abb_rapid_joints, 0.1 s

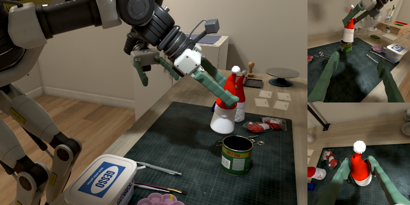R joints 117 20 -71 71 -54 -31 -67, 875 -91 208, 69 27 -67, 22 -96 -15, 44. L joints 121 43 -122 123 26 -35 -108, 638 50 178, 70 -67 -24, -69 -72 -4, 96. Torso joints 313. Camera 954 -743 462, -36 84 -40, 92 39 -1
T_ROB_R: MoveAbsJ [116.9,19.7,-70.9,70.6,-54.3,-30.7,-67.4], vmax, fine, tool0;
T_ROB_R: g_MoveTo 43.6;
T_ROB_L: MoveAbsJ [121.0,42.5,-122.0,122.6,25.7,-34.6,-107.7], vmax, fine, tool0;
T_ROB_L: g_MoveTo 95.8;
Set_torso [313.1];

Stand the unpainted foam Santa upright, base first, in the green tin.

T_ROB_R: MoveAbsJ [117.8,17.6,-74.4,67.6,-50.0,-34.0,-72.2], vmax, fine, tool0;
T_ROB_R: g_MoveTo 37.9;
T_ROB_L: MoveAbsJ [121.1,42.8,-122.0,122.7,25.5,-34.5,-107.6], vmax, fine, tool0;
